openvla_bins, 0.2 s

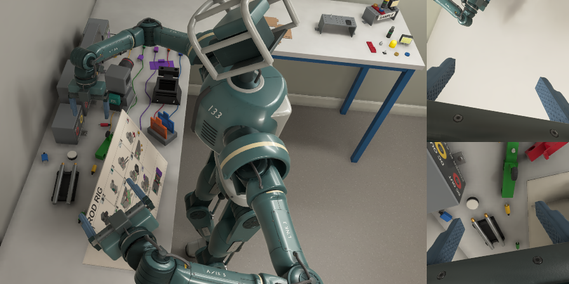R -418 -98 1388, -8 77 63, 100 9 1, 97. L -224 127 863, -57 -50 65, -77 59 -22, 110. Base. Camera 1226, 10 -63 -77

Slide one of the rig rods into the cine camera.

115 165 115 111 121 124 225 128 128 128 128 128 128 255 128 128 128
